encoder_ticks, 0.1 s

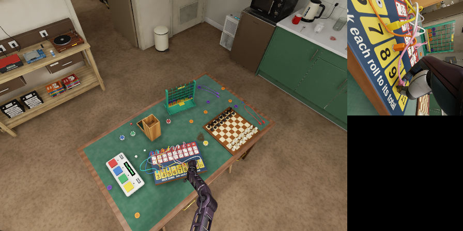R joints 74 65 -119 55 41 -28 49, 478 -624 55, -16 -51 -85, 96 -29 0, 1, tips 12 29 104, 13 48 106, 5 37 56, -8 34 51, -17 33 46. Torso joints 663. Base. Camera 146 -152 1472, 46 -37 -81, -63 -78 0
2893,2786,693,2676,2519,1733,2602,1,12,29,104,13,48,106,5,37,56,-8,34,51,-17,33,46,663,0,0,2048

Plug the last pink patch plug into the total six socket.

2935,2816,695,2721,2530,1702,2565,0,14,42,99,15,33,100,5,37,54,-9,34,50,-17,33,45,663,0,0,2048
